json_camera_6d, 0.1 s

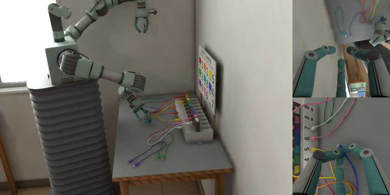R 14 138 1864, 62 75 -22, -43 57 70, 4, tips 0 -3 144, 13 3 145, -14 4 145. L -21 -456 2028, 7 92 39, 37 34 -86, 30, tips 0 23 147, 20 -11 147, -20 -11 147. Camera 902, -7 -92 -39
{"right": {"position": [0.014, 0.138, 1.864], "rotation": [-0.652, 0.338, -0.679, -0.433, 0.569, 0.699], "gripper": 0.004, "thumb": [0.000, -0.003, 0.144], "index": [0.013, 0.003, 0.145], "middle": [-0.014, 0.004, 0.145]}, "left": {"position": [-0.021, -0.456, 2.028], "rotation": [0.926, -0.203, 0.319, 0.372, 0.341, -0.863], "gripper": 0.030, "thumb": [0.000, 0.023, 0.147], "index": [0.020, -0.011, 0.147], "middle": [-0.020, -0.011, 0.147]}}

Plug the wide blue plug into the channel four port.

{"right": {"position": [0.031, 0.130, 1.858], "rotation": [-0.571, 0.359, -0.738, -0.470, 0.593, 0.653], "gripper": 0.000, "thumb": [0.000, 0.001, 0.141], "index": [-0.004, -0.002, 0.136], "middle": [0.003, -0.001, 0.136]}, "left": {"position": [-0.021, -0.456, 2.028], "rotation": [0.926, -0.202, 0.319, 0.372, 0.341, -0.863], "gripper": 0.031, "thumb": [0.000, 0.023, 0.147], "index": [0.020, -0.012, 0.147], "middle": [-0.020, -0.012, 0.147]}}
